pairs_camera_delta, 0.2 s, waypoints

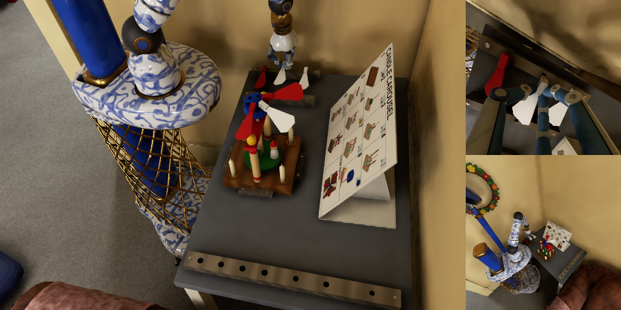R 187 -318 1352, 18 56 81, 96 10 -28, 5, tips 0 -20 145, 6 3 146, -5 3 145. Base. Camera 1694, -14 -64 -75

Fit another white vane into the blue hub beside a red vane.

position x=-13 y=+11 z=-33 rotation rx=+0.5 ry=+4.8 rz=+5.6 grip=+5 thumb thumb_x=+0 thumb_y=+18 thumb_z=-9 index index_x=-22 index_y=-12 index_z=-18 middle middle_x=+21 middle_y=-12 middle_z=-16 | base forward=+1 left=+0 turn_left=+0.0
